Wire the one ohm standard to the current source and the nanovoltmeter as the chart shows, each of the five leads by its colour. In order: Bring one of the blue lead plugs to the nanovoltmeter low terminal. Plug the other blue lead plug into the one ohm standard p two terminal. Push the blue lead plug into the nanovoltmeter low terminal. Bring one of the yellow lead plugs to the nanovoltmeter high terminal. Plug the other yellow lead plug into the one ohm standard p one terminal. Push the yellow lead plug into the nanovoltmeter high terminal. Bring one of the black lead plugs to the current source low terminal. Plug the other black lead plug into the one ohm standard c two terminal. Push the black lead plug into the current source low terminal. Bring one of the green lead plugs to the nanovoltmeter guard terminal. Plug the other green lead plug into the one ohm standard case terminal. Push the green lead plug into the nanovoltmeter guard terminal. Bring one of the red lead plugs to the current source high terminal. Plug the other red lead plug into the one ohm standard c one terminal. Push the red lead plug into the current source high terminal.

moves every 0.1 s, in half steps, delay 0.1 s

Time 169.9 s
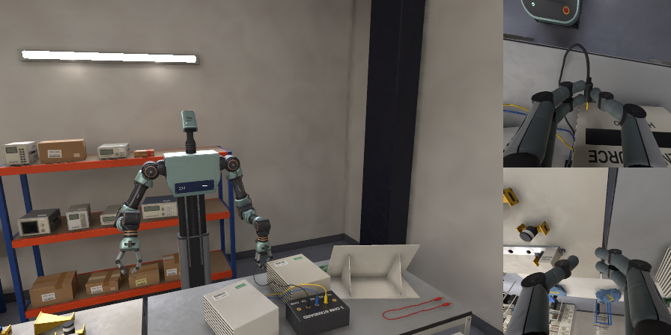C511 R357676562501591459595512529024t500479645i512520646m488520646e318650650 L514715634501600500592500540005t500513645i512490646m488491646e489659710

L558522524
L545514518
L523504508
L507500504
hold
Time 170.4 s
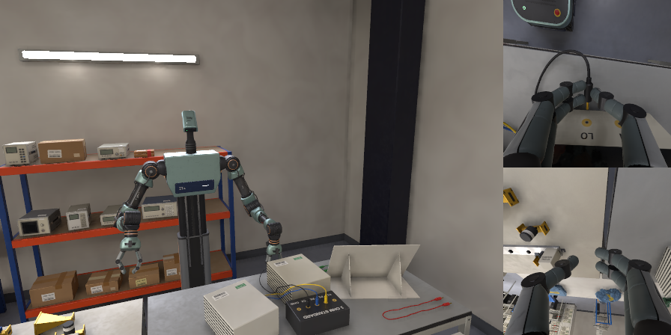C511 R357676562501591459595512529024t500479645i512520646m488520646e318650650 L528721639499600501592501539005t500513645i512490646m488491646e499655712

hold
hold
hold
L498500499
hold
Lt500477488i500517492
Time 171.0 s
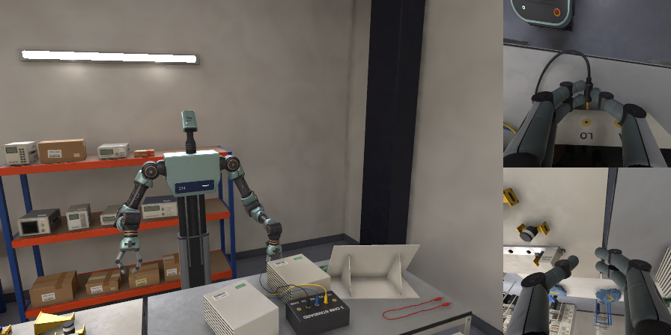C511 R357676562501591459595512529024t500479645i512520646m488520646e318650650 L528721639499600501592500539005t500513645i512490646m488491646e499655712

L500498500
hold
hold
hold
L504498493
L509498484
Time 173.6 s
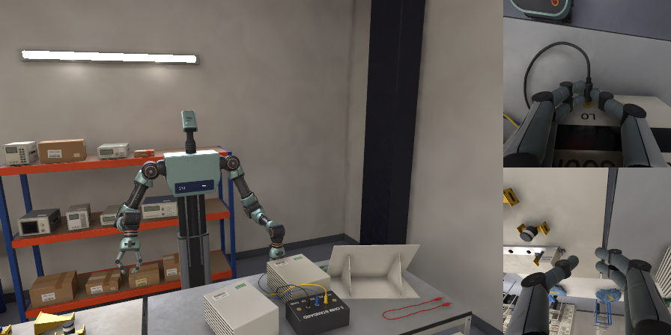C511 R357676562501591459595512529024t500479645i512520646m488520646e318650650 L532721630501600498592500538005t500513645i512490646m488491646e499655703

hold
hold
hold
L499498502
hold
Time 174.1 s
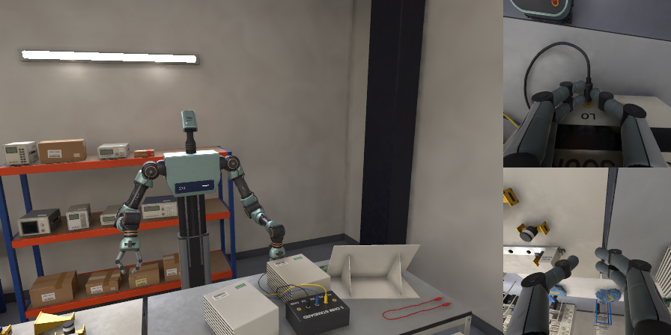C511 R357676562501591459595512529024t500479645i512520646m488520646e318650650 L531721630501600498592500538005t500513645i512490646m488491646e499655703

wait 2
Lt500478489m500518491
L500500500t500489495i500508496m500509496
Lt500501500i500499500m500500501
Lt500502500i500498500m500499500
Lt500503500i500497500m500497500
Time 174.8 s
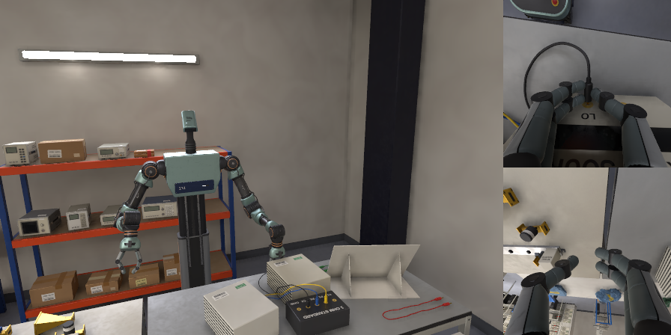C511 R357676562501591459595512529024t500479645i512520646m488520646e318650650 L531721630501600498592500538008t500515645i512489646m488489647e499655703

Lt500503500i500497500m500496499
Lt500504500i500495500m500493500
L499498504i500495500
L498498506498500499500t500501500
L498500508493502496500
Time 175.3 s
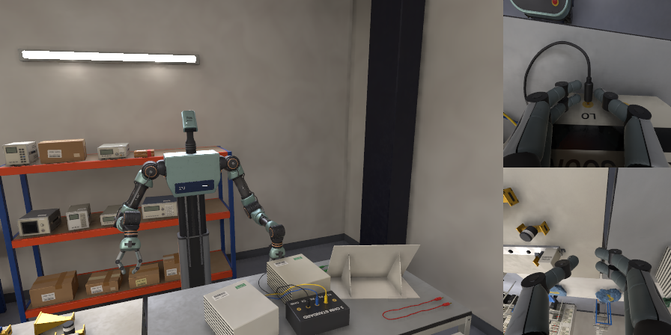C511 R357676562501591459595512529024t500479645i512520646m488520646e318650650 L531721629501600498592500538019t500519645i512483646m488483646e499655703

L497500510486506492500
L499500512482506491500
L497500512481506493500
L498500508487504494500
L499498504t500501500
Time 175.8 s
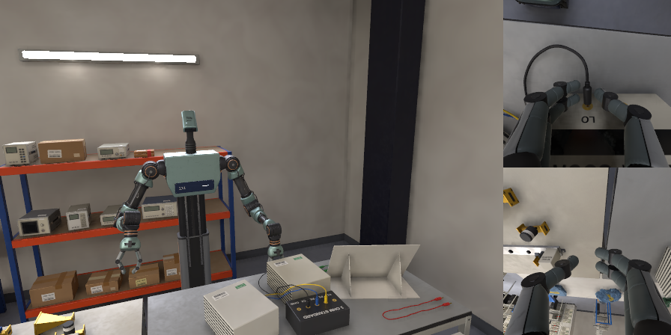C511 R357676562501591459595512529024t500479645i512520646m488520646e318650650 L531721631507599485594499534020t500519645i512482646m488482646e498656713

hold
hold
Lt500497500i500503500m500504500
Lt500496500i500504500m500505500
hold
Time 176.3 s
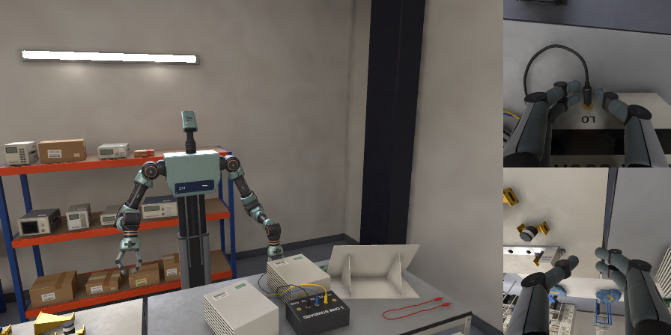C511 R357676562501591459595512529024t500479645i512520646m488520646e318650650 L531721631507598484594498534018t500519645i512483646m488483646e498656715

Lt500496500i500504500m500505500
Lt500496500i500504500m500505500
Lt500496500i500504500m500505500
Lt500501500i500504500m500500499
Lt500496498i500502499m500504498
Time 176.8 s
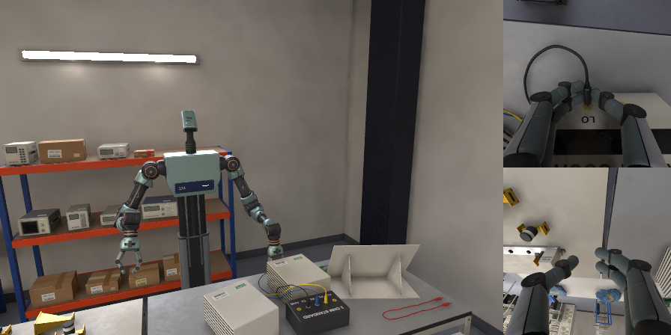C511 R357676562501591459595512529024t500479645i512520646m488520646e318650650 L531721631507598484594498534009t500514646i512488646m488488647e498656715

Lt500486494i500509496m500511495
Lt500477489i500515493m500518493
Lt500482492i500512495m500514495
L502498494i500513495m500515494
L505498489i500513494
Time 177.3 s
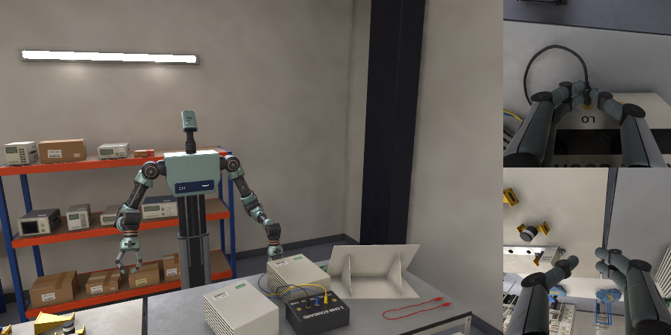C511 R357676562501591459595512529024t500479645i512520646m488520646e318650650 L531721631507598484594498534005t500512645i512489646m488489646e498656715

L507496483t500482490i500515493m500516492
L510496480t500479489i500516492m500518491
L511496476t500477487i500518491m500520490
L511496474
L511496476
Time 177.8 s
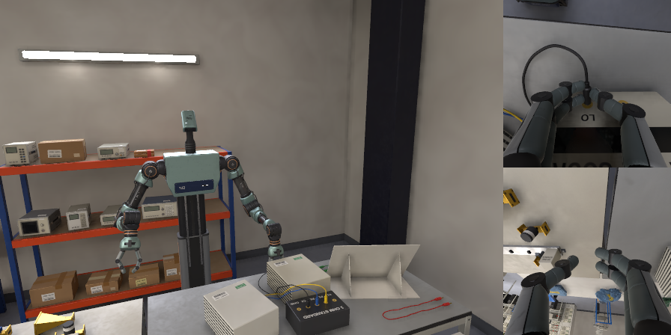C511 R356675563501591459595512529024t500479645i512520646m488520646e318650650 L532721630507599485594499534005t500512644i512490646m488490646e498656712

hold
hold
L505498489
L501498496
L499498502
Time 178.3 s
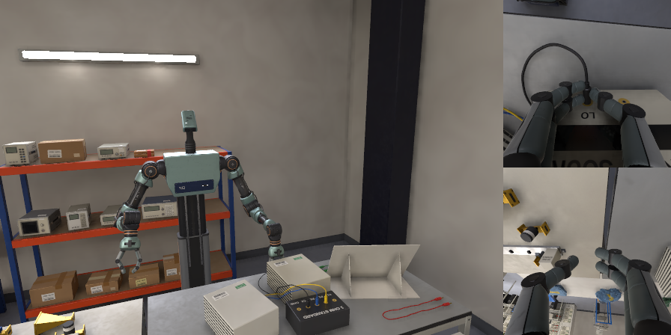C511 R356675563501591459595512529024t500479645i512520646m488520646e318650650 L532721630507599485594498534005t500512644i512490646m488490646e498656711

L496500507
L496500507
hold
hold
Lt500480489i500515493m500517492
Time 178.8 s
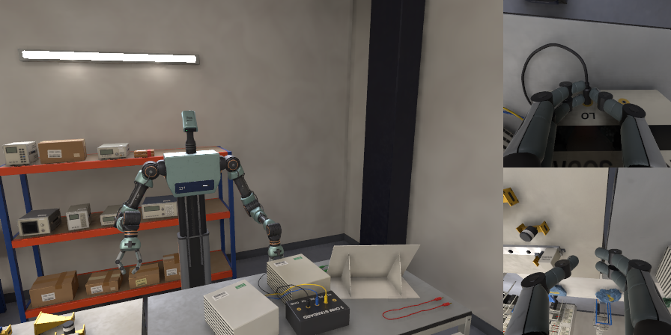C511 R357676562501591459595512529024t500479645i512520646m488520646e318650650 L532721630507598484594498534005t500512644i512490645m488490646e499656713

Lt500491495i500505497m500507496
Lt500504500i500494500m500495500
Lt500509501i500490501m500491500
Lt500510502i500490502m500490501
Lt500508501
Lt500503500i500498500m500497500
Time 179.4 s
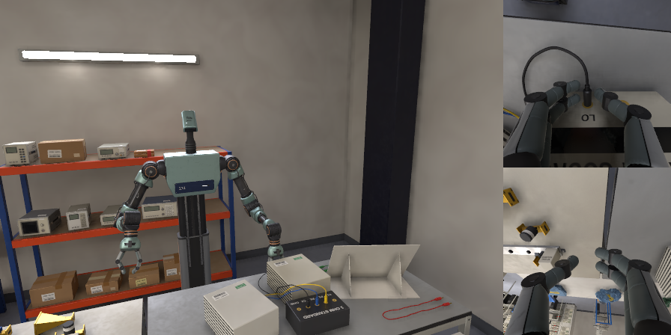C511 R357676562501591459595512529024t500479645i512520646m488520646e318650650 L531721631507598484594498534022t500521646i512481647m488481646e498656714

Lt500499500
Lt500499500
Lt500499500
L499494504
L499488504
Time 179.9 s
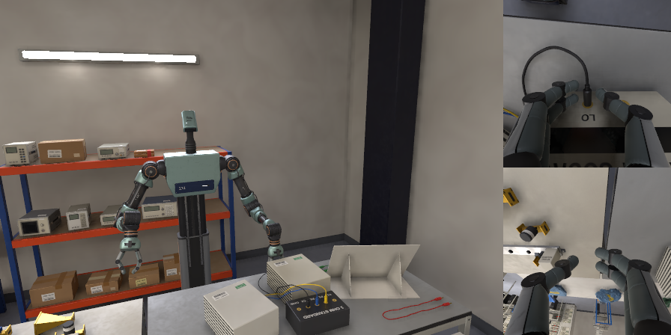C511 R357676562501591459595512529024t500479645i512520646m488520646e318650650 L531721630507598484594499534024t500521645i512480646m488480646e498656714

L497470510
L494444515
L492424521
L492416521
L492410521497500495500
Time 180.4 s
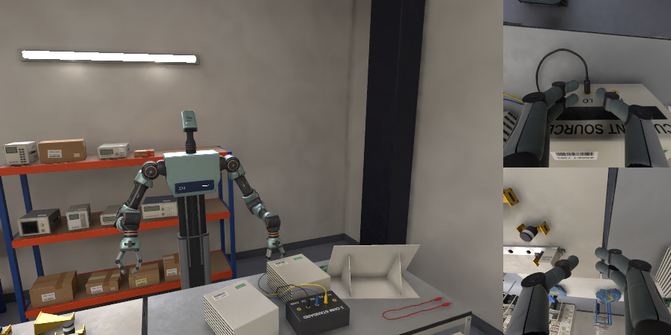C511 R357676562501591459595512529024t500479645i512520646m488520646e318650650 L530708634508598484594498534024t500521645i512480646m488480646e502653719

L492400523493502486500
L493394519487500480500
L494390513481496478500
L494402509483496485500
L495422505491498494500
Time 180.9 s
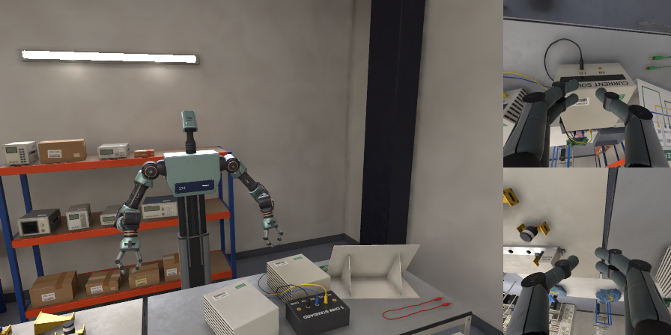C511 R357676562501591459595512529024t500479645i512520646m488520646e318650650 L529680638523594473593488536024t500521645i512480646m488480646e515643730

L499448504
L500476500
L500494500
hold
hold
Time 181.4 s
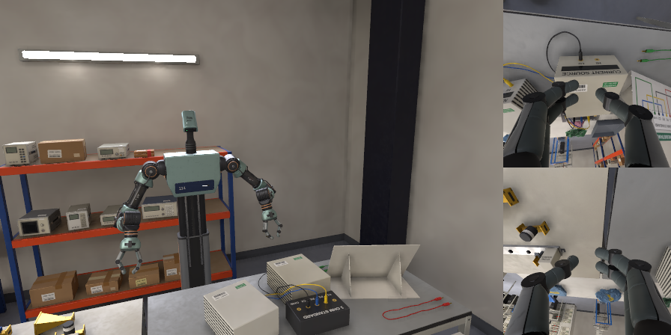C511 R357676562501591459595512529024t500479645i512520646m488520646e318650650 L528671638524593471592487537024t500521645i512480646m488480646e523635731

L496500499495484505500
L495500497491468512500
L492500492487452517500
L490500489484440521500
L487500486482434522500
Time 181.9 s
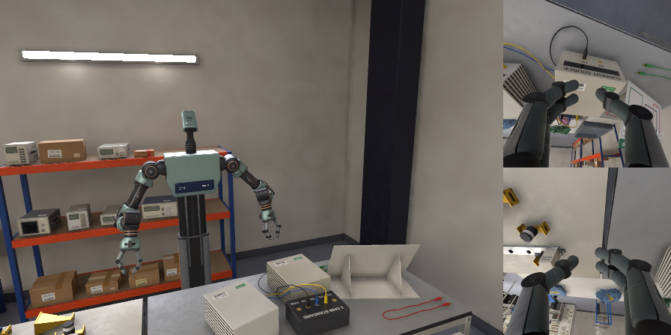C511 R357676562501591459595512529024t500479645i512520646m488520646e318650650 L527672636523593471579499561024t500521645i512480646m488480646e521638730

L489498489482436522500
L487500488481434524500
L489500489481434524500
L489500487482434522500
L489500487484436523500
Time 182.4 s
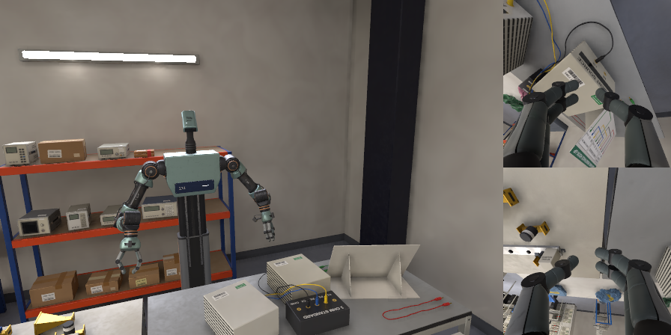C511 R357676562501591459595512529024t500479645i512520646m488520646e318650650 L524672632522592469527525593024t500521645i512480646m488480646e514645726

L489500489483436524500
L489500489483434524500
L489500489484434523500
L489500487484434523500
L489500487483434524500
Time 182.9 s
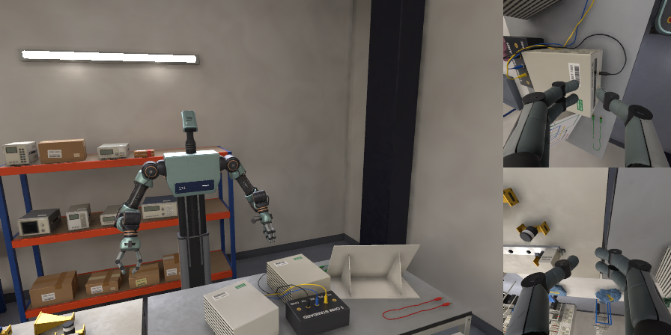C511 R357676562501591459595512529024t500479645i512520646m488520646e318650650 L521673628521592468464538585024t500521645i512480646m488480646e507651720

L489500487483434524500
L489500489485436525500
L487500488485436525500
L489500487485434525500
L487500486485434527500
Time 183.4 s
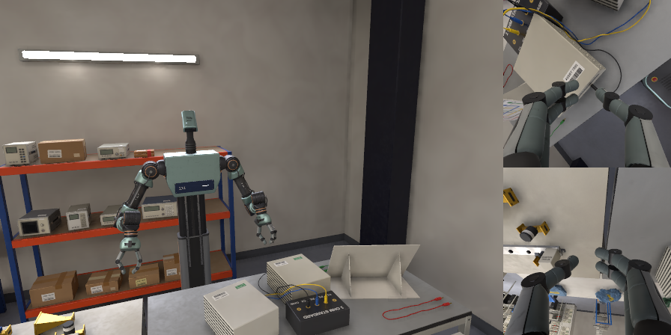C511 R357676562501591459595512529024t500479645i512520646m488520646e318650650 L518673624520592467415533541024t500521645i512480646m488480646e500655715

L487500486485434527500
L489500487485436525500
L489498487485436525500
L487500486487436525500
L487500486486434527500
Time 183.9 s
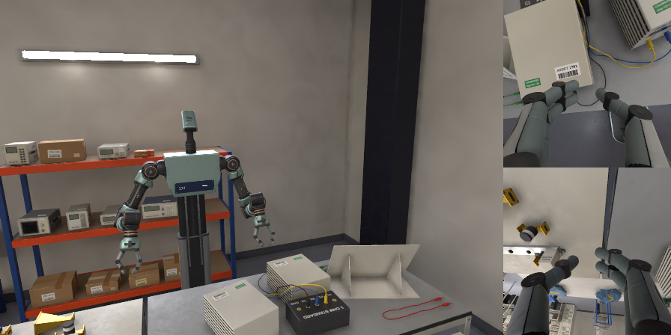C511 R357676562501591459595512529024t500479645i512520646m488520646e318650650 L515673619518592465403512480024t500521645i512480646m488480646e494657709

L489500487485434527500
L489498487485434527500
L489500487487436525500
L487500486489436526500
L487500486486434527500
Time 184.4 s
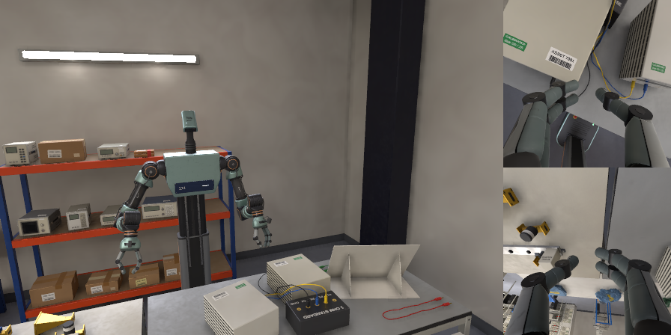C511 R357676562501591459595512529024t500479645i512520646m488520646e318650650 L512674615517592464432484428024t500521645i512480646m488480646e488659704

L487500486486434527500
L489500487487436525500
L490498489490448522500
L493500494491462516500
L496500499495478509500
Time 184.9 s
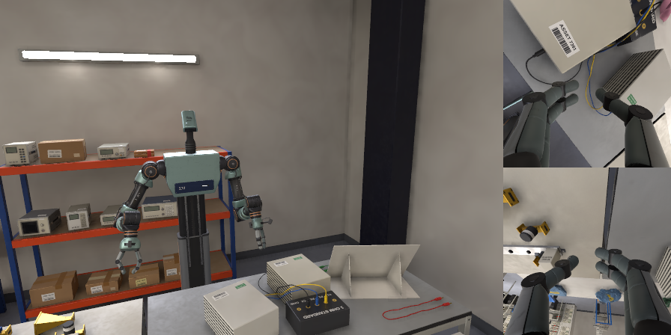C511 R357676562501591459595512529024t500479645i512520646m488520646e318650650 L509674611516592463485465407024t500521645i512480646m488480646e482660700

hold
hold
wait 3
B503506507
B508517520
B514529534
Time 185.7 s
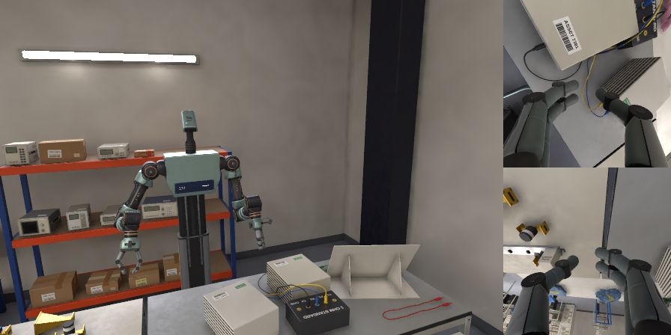C511 R358676562502591459595512530024t500479645i512520646m488520646e319650649 L510674612516592463492464407024t500521645i512480646m488480646e482660700

L516504501 B518539546
B522548557
B525554565
B526557569
B525558569
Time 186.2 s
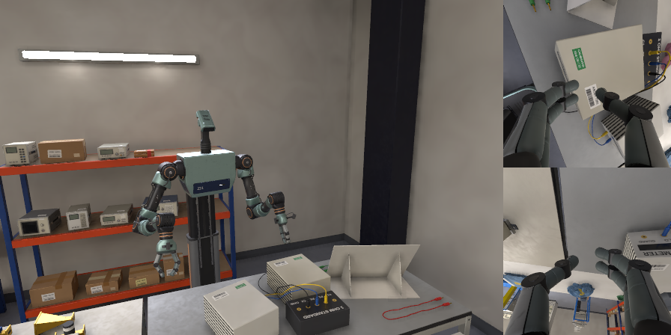C511 R410676554509591460588512547024t500479645i512520646m488520646e356651633 L551675630522592467509464407024t500521645i512480646m488480646e507660712

B524557568
B522551561
B520544554
B517536544
B512524530
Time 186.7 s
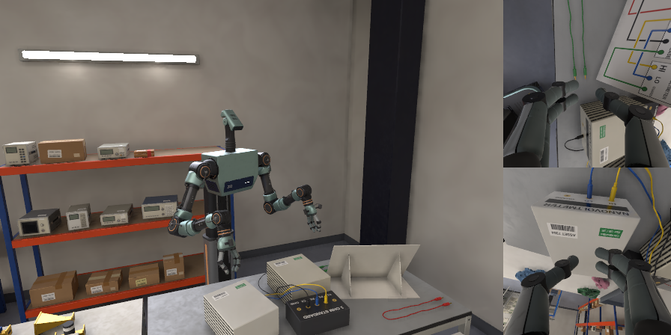C511 R478675560517591463574513566024t500479645i512520646m488520646e405650623 L596675667529592473531464412024t500521645i512480646m488480646e534660736

B506513516
hold
hold
hold
L501500501
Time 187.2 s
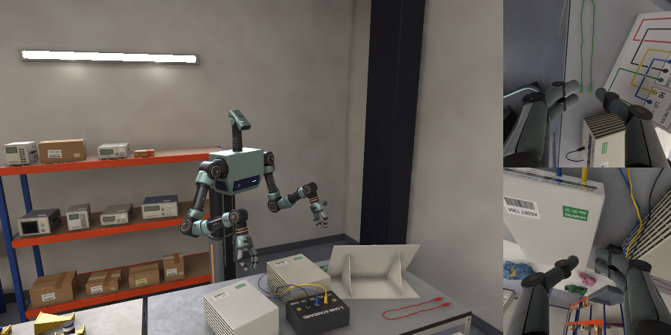C511 R493676563520591464570512570024t500479645i512520646m488520646e417650622 L605674677531592474536464414024t500521645i512480646m488480646e539660742

hold
hold
hold
hold
hold
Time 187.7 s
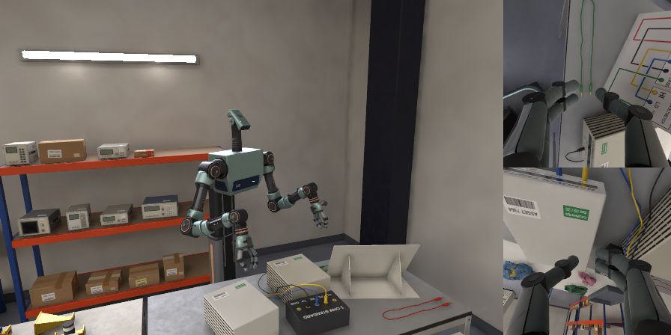C511 R494676563520591464570512570024t500479645i512520646m488520646e418650622 L606675677531592475536464414024t500521645i512480646m488480646e539660742

L496500499
L498518487505500507500
L500538470508498515500
L498560452514498521500
L493574439519498526500
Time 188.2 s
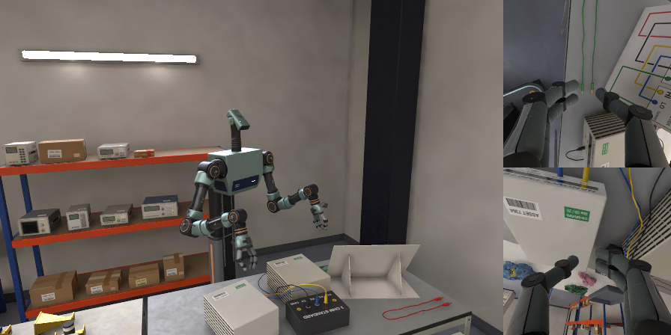C511 R493676563520591464570512570024t500479645i512520646m488520646e418650622 L605678674526594477538468413024t500521645i512480646m488480646e539660737

L489582438519500526500
L488582445518502522500
L489586459518502519500
L490586472518502516500
L492574488510502510500
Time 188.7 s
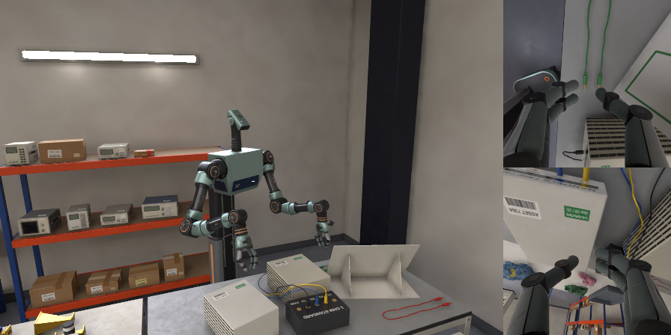C511 R493676562520591465570512570024t500479645i512520646m488520646e418650622 L602701659505600495542493410024t500521645i512480646m488480646e543654717

L496558499
L497534506500500500500
hold
L500498503
hold
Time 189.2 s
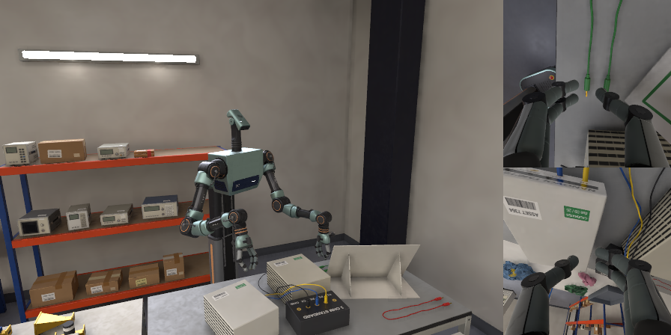C511 R493676563520591464570512570024t500479645i512520646m488520646e418650622 L601714657500600500542500409024t500521645i512480646m488480646e545652714

L499502501
L491520497
L484540494500502500500
L486552495
L491552497
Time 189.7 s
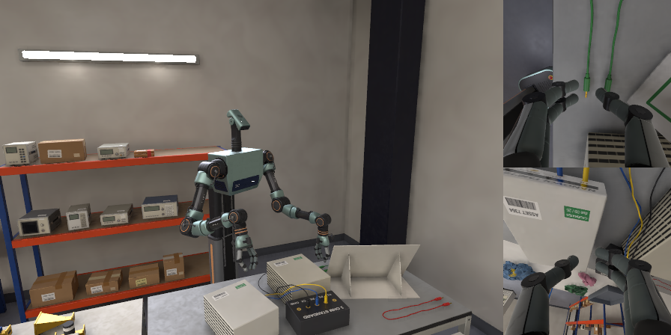C511 R493676563520591464570512570024t500479645i512520646m488520646e418650622 L600719656500600500541500409024t500521645i512480646m488480646e544652713

L496540502
L499526501
L500516503
L500510503
L500506503
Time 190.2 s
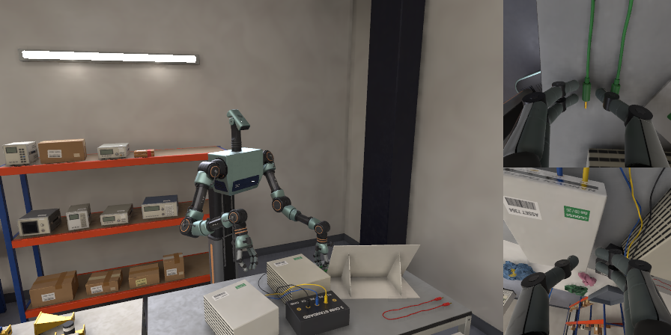C511 R493676563520591464570512570024t500479645i512520646m488520646e418650622 L599729655500600500541500409024t500521645i512480646m488480646e546651712

hold
hold
Li500500501
Lt500497501i500503501m500503501
L497502503t500496500i500504500m500504500
Lt500495500i500505500m500504500
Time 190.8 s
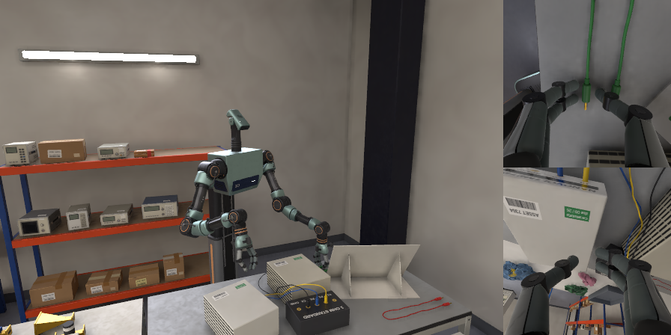C511 R493676563520591464570512570024t500479645i512520646m488520646e418650622 L599729655500600500541500409023t500520645i512480646m488480646e546650712

Lt500494500i500505500m500505500
Li500505500m500505500
Lt500495500i500505500m500505500
Lt500495500i500505500m500505500
Lt500499500i500501500m500502500
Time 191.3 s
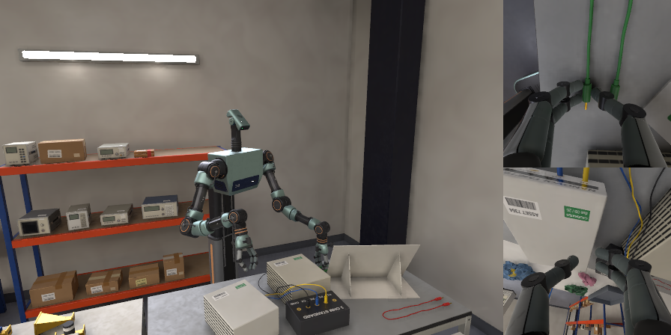C511 R493676562520591464570512570024t500479645i512520646m488520646e418650622 L599729655500600499541499409010t500514646i512486647m488486647e546651712

Lt500490495i500507497m500507497
Lt500481490i500514493m500514493
Lt500474485i500520490m500519490
hold
hold
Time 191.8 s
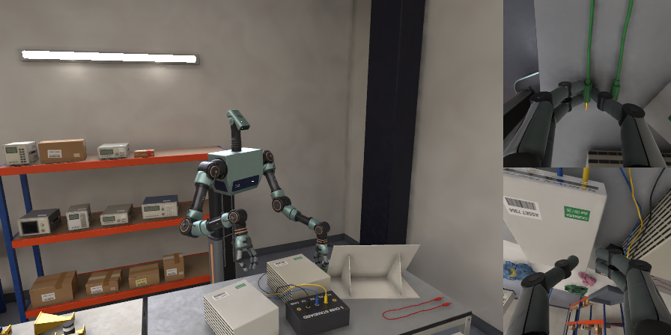C511 R493676563520591464570512570024t500479645i512520646m488520646e418650622 L599729655500600500541499409006t500512645i512489646m488489646e546651712

Lt500476487m500518492
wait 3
L497496503
L496486504
L499466504
L500454503
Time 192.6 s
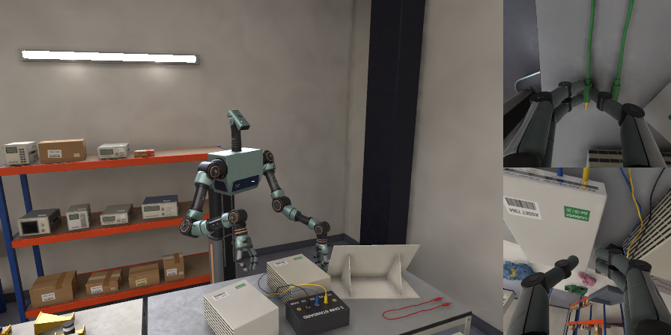C511 R493676562520591464570512570024t500479645i512520646m488520646e418650622 L598728655500600500541500409005t500511644i512489646m488488646e545651712

L499466501
hold
hold
hold
hold
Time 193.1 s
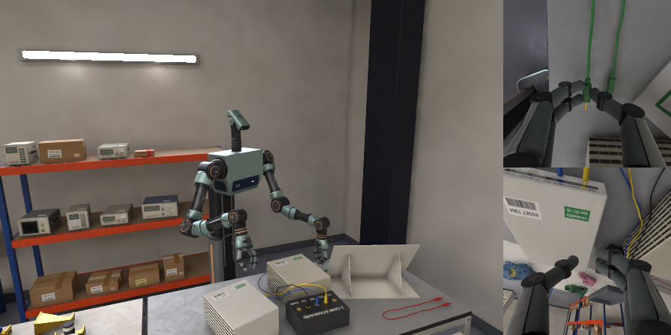C511 R493676563520591464570512570024t500479645i512520646m488520646e418650622 L598722655500600500541500409005t500511644i512489646m488488646e544652713

hold
L502498504
hold
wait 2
L501482501500502500500
L504466501500504500500
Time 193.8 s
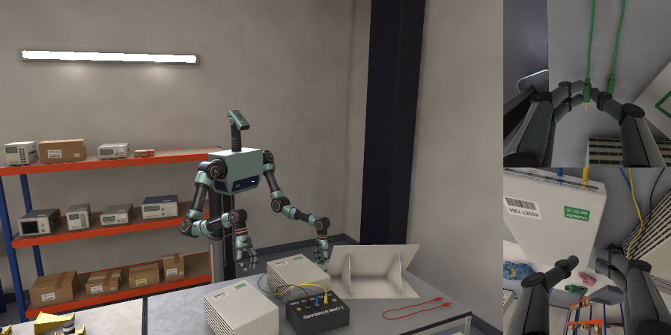C511 R493676563520591464570512570024t500479645i512520646m488520646e418650622 L599722656500600500541500409005t500511644i512489646m488488646e544652713

L506450500496512499500
L509440503494520497500
L510442504493528496500
L510448504493534496500t500477488m500519491
L509456503493534493500
